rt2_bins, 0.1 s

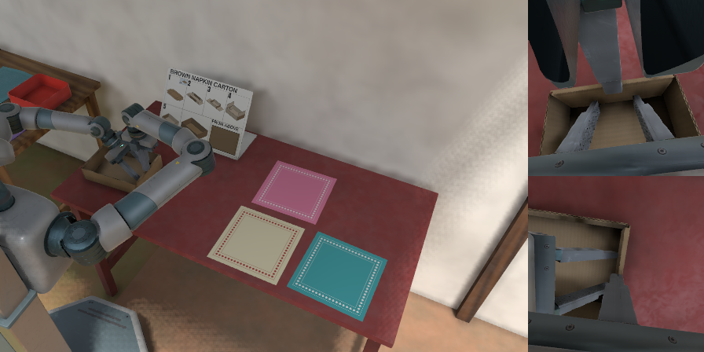R 578 -105 878, 1 0 -100, -2 -100 0, 0. L 580 -88 826, -1 -64 -77, -100 1 0, 61. Base. Camera -519 -985 2158, 67 23 -70, 34 -94 2

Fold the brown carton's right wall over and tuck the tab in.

0 128 128 128 128 128 128 255 128 127 128 128 128 128 134 128 128 128
